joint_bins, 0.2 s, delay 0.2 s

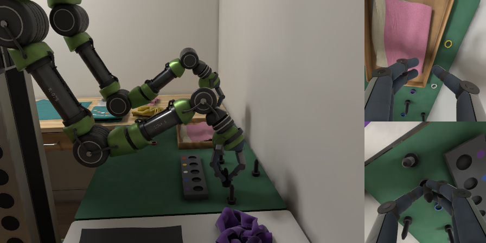R joints 2 19 100 -14 -80 -161, 623 -264 57, 0 0 -100, -92 39 0, 4, tips 0 -10 144, 12 10 147, -12 11 146. L joints -5 21 107 -10 -82 -168, 640 192 127, 12 0 -99, 98 16 12, 23, tips 0 20 145, 12 -19 146, -12 -20 146. Torso joints 554. Base. Camera 465 -1064 509, 3 94 -33, 100 -4 -2

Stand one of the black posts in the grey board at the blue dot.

128 129 129 128 126 128 0 128 128 128 128 128 128 128 128 128 128 128 128 128 128 128 47 128 128 128 128 128 128 128 128 128 128 128 128 128
